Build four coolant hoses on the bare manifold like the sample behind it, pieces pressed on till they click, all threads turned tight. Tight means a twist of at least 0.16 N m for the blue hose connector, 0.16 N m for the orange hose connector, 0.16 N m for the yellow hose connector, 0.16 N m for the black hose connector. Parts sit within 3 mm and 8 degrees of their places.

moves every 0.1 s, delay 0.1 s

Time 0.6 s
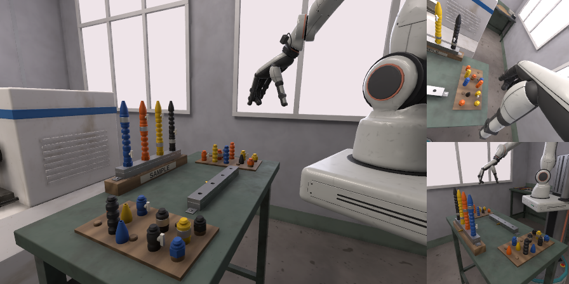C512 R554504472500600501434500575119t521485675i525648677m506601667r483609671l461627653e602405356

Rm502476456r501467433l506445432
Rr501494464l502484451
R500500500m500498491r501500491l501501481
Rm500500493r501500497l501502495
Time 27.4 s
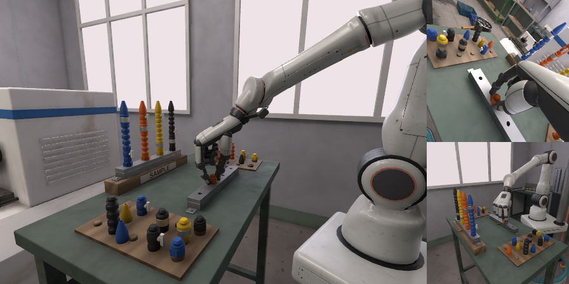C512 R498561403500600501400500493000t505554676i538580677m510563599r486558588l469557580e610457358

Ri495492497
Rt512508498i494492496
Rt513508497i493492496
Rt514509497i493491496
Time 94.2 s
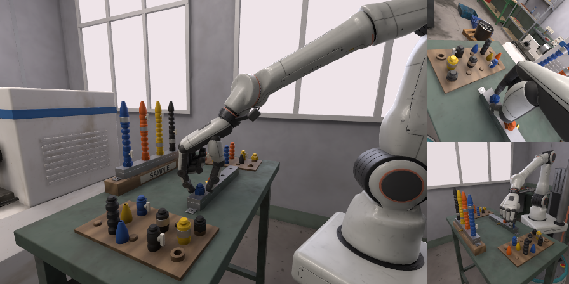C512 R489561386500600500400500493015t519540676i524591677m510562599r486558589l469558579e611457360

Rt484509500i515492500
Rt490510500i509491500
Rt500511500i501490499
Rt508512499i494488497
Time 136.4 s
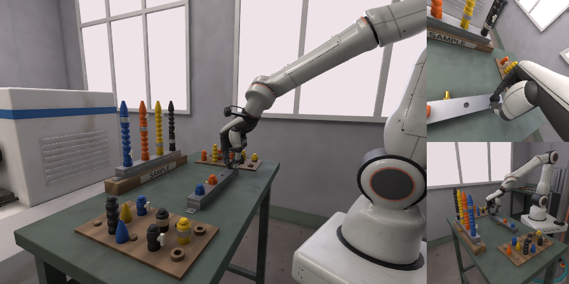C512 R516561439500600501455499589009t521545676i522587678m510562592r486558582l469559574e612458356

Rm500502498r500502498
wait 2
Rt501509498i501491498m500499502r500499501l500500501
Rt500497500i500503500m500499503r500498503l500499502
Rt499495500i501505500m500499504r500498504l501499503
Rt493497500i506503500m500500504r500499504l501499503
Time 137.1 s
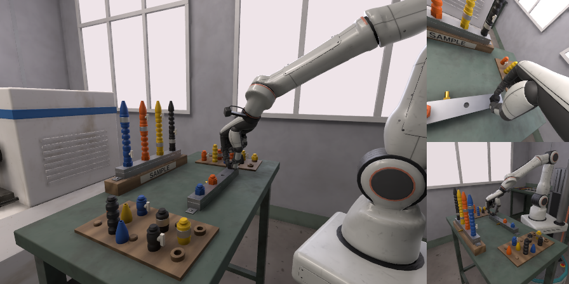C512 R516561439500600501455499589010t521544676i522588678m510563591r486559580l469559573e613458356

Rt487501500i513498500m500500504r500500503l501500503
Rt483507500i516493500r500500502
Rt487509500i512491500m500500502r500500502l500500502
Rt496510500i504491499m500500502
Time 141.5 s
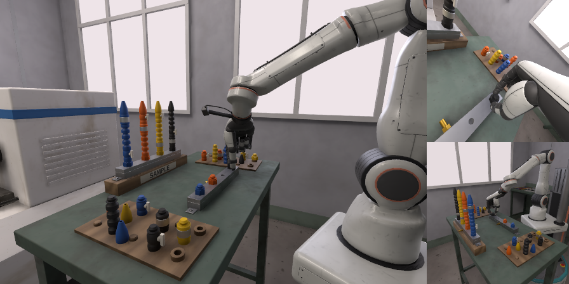C512 R516561439500600501506499600006t518546676i527586678m509561592r486558581l469558574e605456362

R499500500499516499500
R498500500500516499500t511531489m500502498r499502499l500501499
R498500500500516500500
R499500500500517500500t512532489r500501499
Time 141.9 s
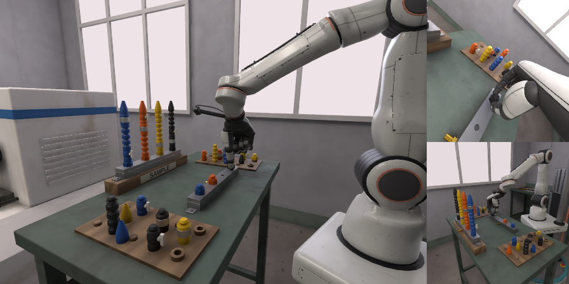C512 R516561439501600501530499595007t518546676i527586678m509563589r485560580l469559572e597456366

R498500500500517500500
R498500501499516500500
R498500501499515500500
R498500501500510500500t512532488
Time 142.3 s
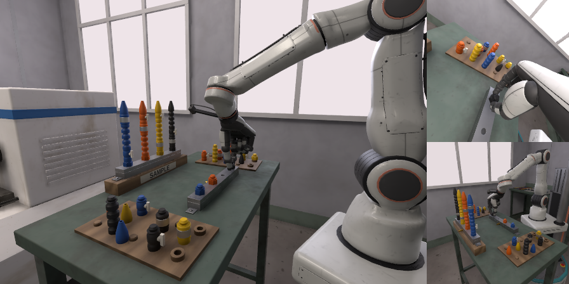C512 R516561439501600500552499585008t520546677i527586678m509564589r486561579l469560572e590457369

hold
R498500501500501500500
Rt513532488
hold
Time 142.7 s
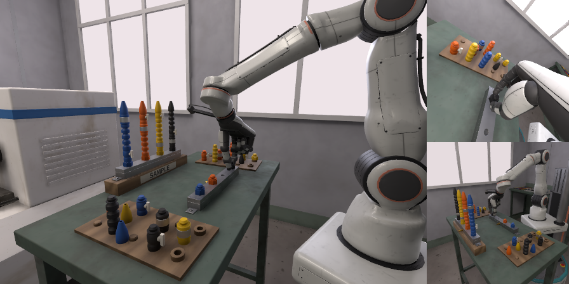C512 R516561439501600501558499582007t520546676i527587678m509564589r486561579l469560572e587457370

R500500500
hold
hold
hold
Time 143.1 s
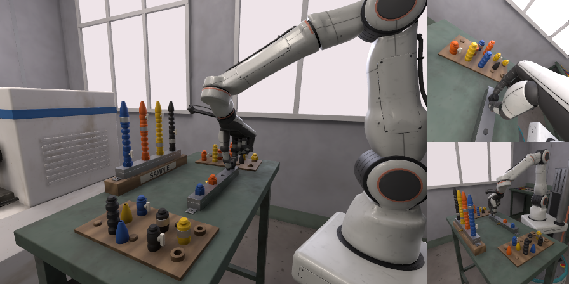C512 R516561438501600500558499582008t524546677i527587678m509564589r486561579l469560572e588457370

Rt509529490i500470488
Rt504513496i499487496
R499500501t499500500i501500500
Rt497499500i504501500
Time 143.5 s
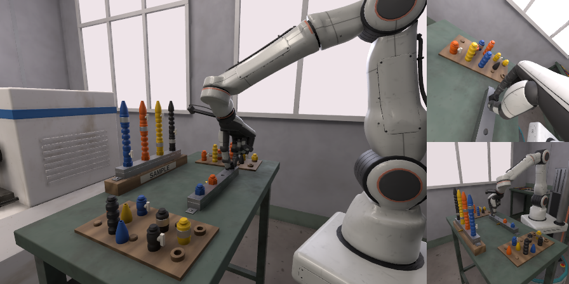C512 R516561439501600500558499582008t526546677i522587678m509564589r486561579l469560572e588457370

Rt497498500i502502500
Rt499498500i501502500
Rt500496500i501503500
Rt499490500i499510500m500499507r500500504l501497504
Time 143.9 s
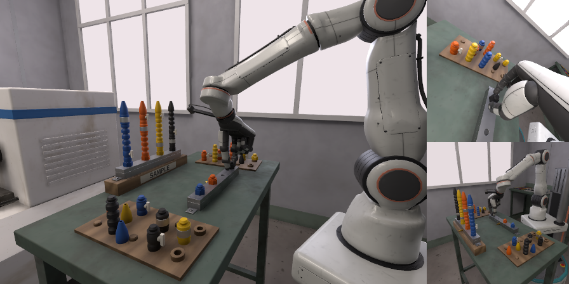C512 R516561439501600500558499582012t524544677i526590679m509564589r486561579l469560572e588457370

Rt498488499i496511499m500499508r500498505l500498504
Rt497489499i495511499m500499508r500497510l501497508
Rt497493500i496503500m500500509r500499506l501499504
Ri498498500m500500508r500500505l501500502
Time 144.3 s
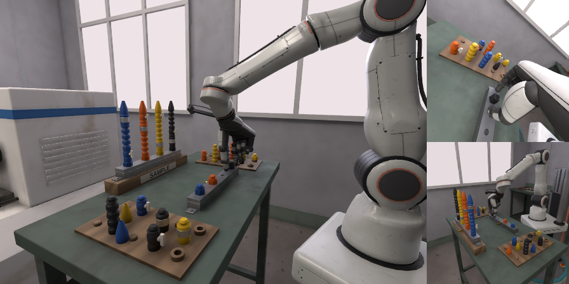C512 R516561439501600500558499582029t522532676i522602678m509562597r486558587l469556579e588457370

Rm500500503r500500503l501500502
R500500500500495500500t499500500i500497500m500500503r500500503
R499500501500487500500t499501500i500498500r500500503l500500502
R499500501500483500500t500502500r500499502l500500503
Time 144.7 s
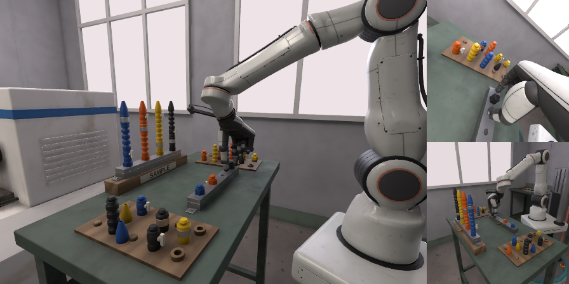C512 R516561439501600500553499585029t521531676i521599678m509562604r486558591l470556581e588457370

R500500500500482500500t500501500i500498500r500499502
R501500500500482500500t501506500i501493499m500500498r500499499l501500500
R501500500500482500500t501511498i501488497m500499495r500500496l501501496
R501500500500482501500t501512498i501488497
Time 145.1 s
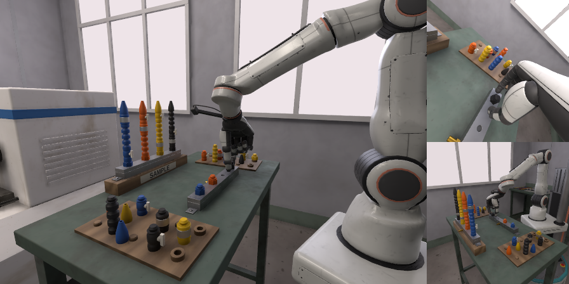C512 R515561439502600500528499596023t521534676i522595678m509562604r486557593l470556583e595456367

R501500500500482501500t500499501i499505501m499500503r500500502l500500502
R500499500500482501500t500493502i499509502m499500503r500500503l500499502
R500499500501482501500t499492502i499510502m500500503l500500502
R501500500501482500500t499494501i499507501m500501502r500500501l500499502
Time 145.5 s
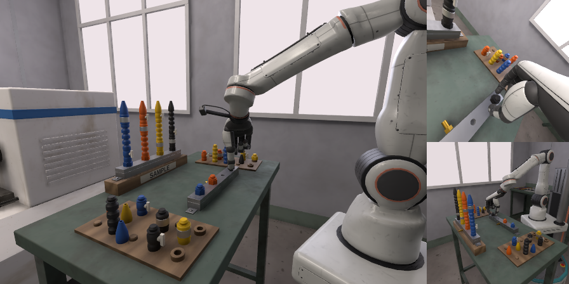C512 R515561439501600500501500600021t522537676i522597678m509561604r486557593l470556583e603456363

R501500500500482500500i499503501
R501500501500483501500i500499500
R502501501500483501500i500497499
R502501500500482500500
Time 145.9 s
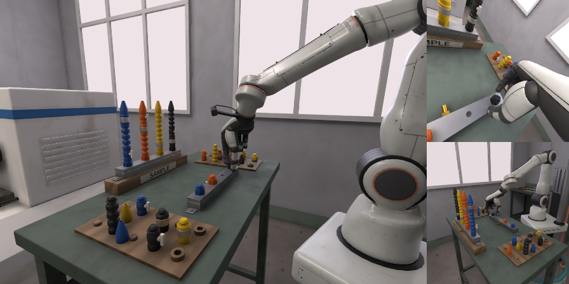C512 R515561439501600501475500597027t522533677i521601679m509562606r486557593l469555584e609457360

R501501500500482500500i500498500
R500499501500488501500t500501499i500499500
Rt500502499
hold
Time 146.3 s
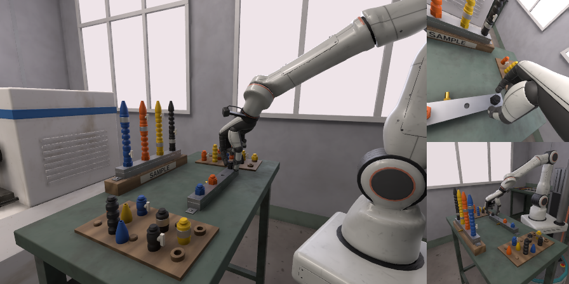C512 R515561439501600501455500589026t521533677i521599678m509562606r486557593l469555584e611457357

Ri500499500
Rt500504500i500495500
hold
Ri499495500
Rt500503500i500495500
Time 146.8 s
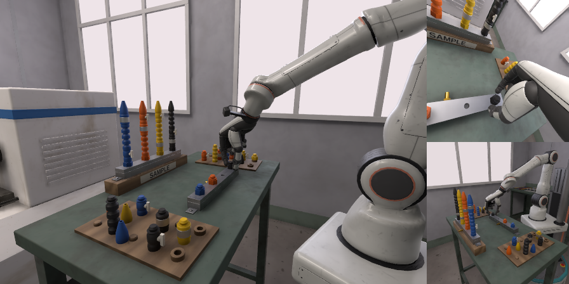C512 R515561439501600501455500589022t521536676i522597678m509562606r486557593l469555584e612457356

Rt500503500i500495500
Rt500503500i500494500
Rt500499500i500494500
Ri500494500
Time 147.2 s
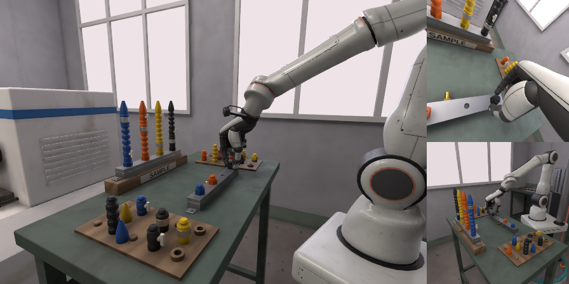C512 R515561439501600501455500589016t521539676i522590678m509562606r486557593l469555584e612457356

Ri501493500
Ri501493499
Rt501504499i501494498m500500499
Rt501509498i501491496m500500496r500501496l501501497
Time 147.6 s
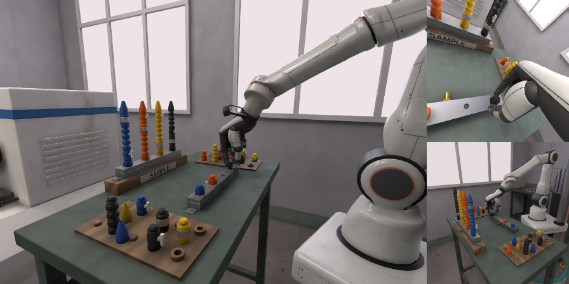C512 R515561440501600501455499589015t521538676i522586679m509562606r486557593l469555584e612457356

Rt501513497i502487495m500499495r500500496l501501496
Rt501510498m500500495r500500496
Rm500500495r500500496l501501496
Rm500500496r500500496
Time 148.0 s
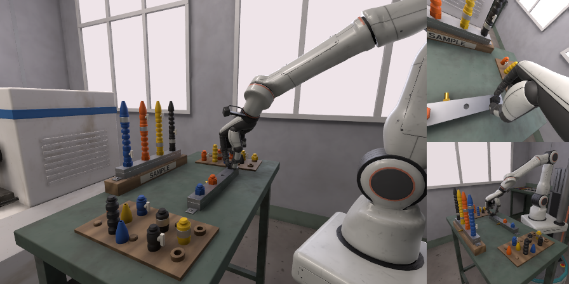C512 R515561440501600501455500589010t522542675i522585678m509562602r486557590l470556581e612457356

Rm500500496r500501496l501501497
Rm500500496r500501496l500501497
hold
Rm500500496r499501496l500501497
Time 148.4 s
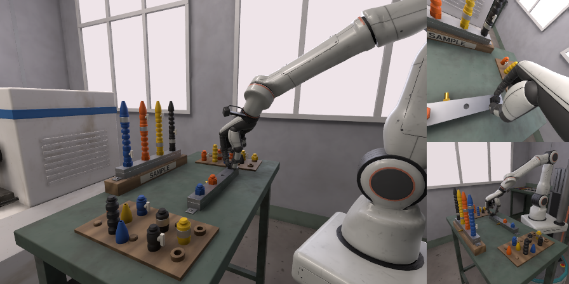C512 R515561440501600501455500589010t522542676i522585678m509563596r486558585l470558577e612457356

Rm500500496r499501496l500501497
hold
Rm500501496r500502498l500501498
hold
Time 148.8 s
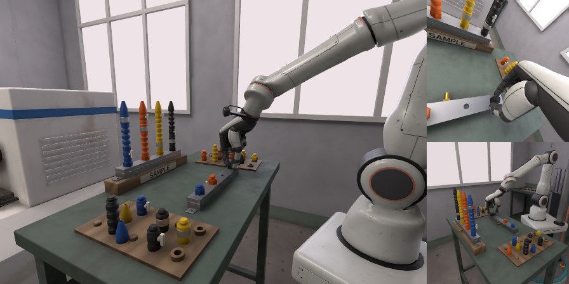C512 R515561440501600501455500589010t522542676i522585678m509563592r486559581l469559573e612457356

Rt501514497i502487496m500500501r500500501l500500501
Rt501504499i501496499m500499504r500498502l500499502
Rt500495500i500505500m500499505r500498503l501499503
Rt497495500i503504500m500500505r500499503l501499503
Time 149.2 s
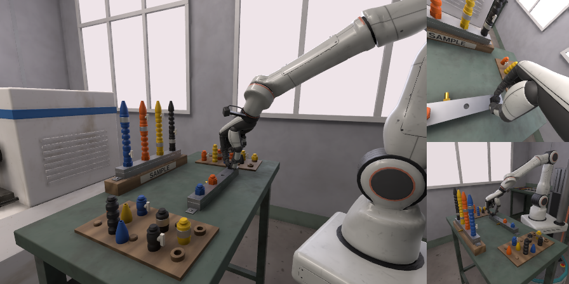C512 R515561440501600501455500589010t522543676i522585678m509563591r486559581l469559573e612457356

Rt490497500i509501500m500500504r500500503l501499503
Rt484504500i514496500m500500503r500500503
Rt483508500i515492500m500500502r500500503l501500502
Rt490510500i509491500m500500502
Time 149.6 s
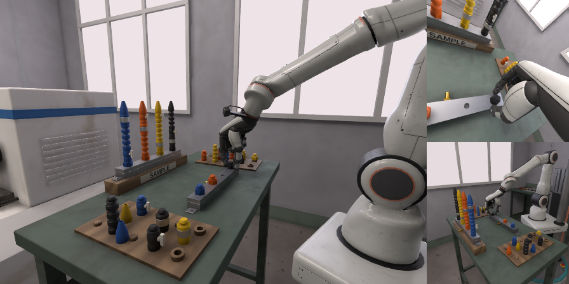C512 R515561439501600501455500589014t512539676i531587678m509563597r486558585l469558577e612457356

Rt500511500i501490499m500500502l501500502
Rt508512499i494487497r500499501l500500501
Rt511513498i493487495m500500501r500499501
Rt512508499i494491497m500500501l500500501
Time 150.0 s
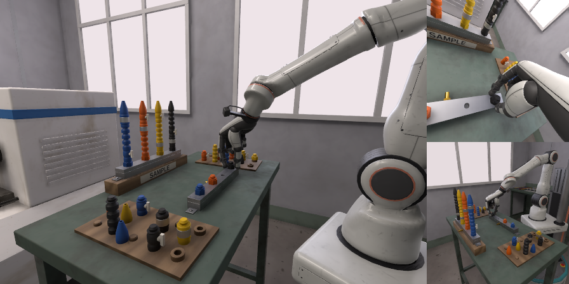C512 R515561439501600501455500589000t504549676i539577678m509563599r486558587l470558579e612457356

Rt513508499i495492496r500500501
Rt513508498i494492496m500500501
Rt513509497i494491495
Rt513509497i492491496
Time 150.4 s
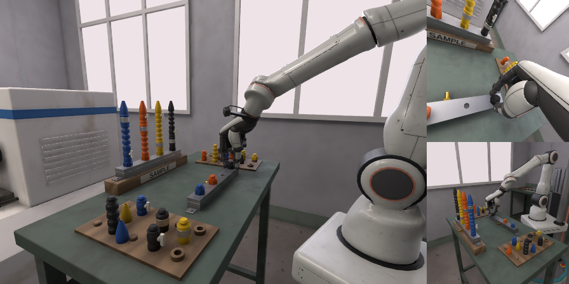C512 R515561439500600501455500589002t508547676i536579678m509562600r486557588l469558580e612457356

Rt513510496i492490495
R501499500500500500500t513512496i493488495
Rt513513496i494488495m500500501r500500501
Rt513513497
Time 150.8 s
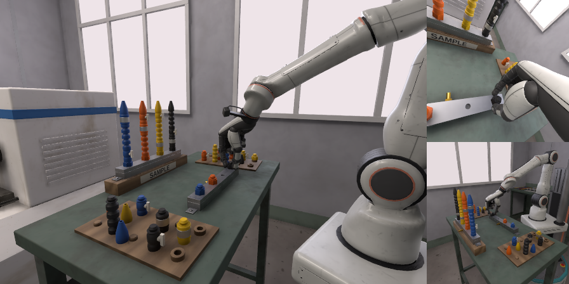C512 R514562439500600501454499589008t513544675i528584678m509562600r486557588l469558580e612457356

Rt510510497i497490496
Rt509502499i497498498
Rt509496500i497505499
Ri497505500
